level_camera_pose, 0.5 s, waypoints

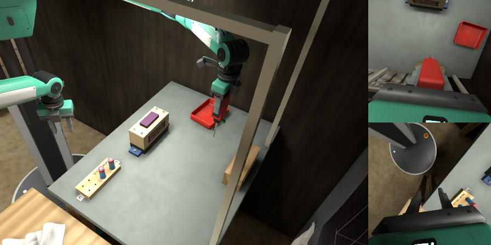R -408 766 724, 0 100 0, 97 0 23, 45. L 160 613 716, -2 100 1, 58 0 82, 42. Camera 903, 4 70 72, 100 -6 0
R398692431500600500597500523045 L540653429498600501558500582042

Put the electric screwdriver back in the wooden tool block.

L575662425498600501553500585032
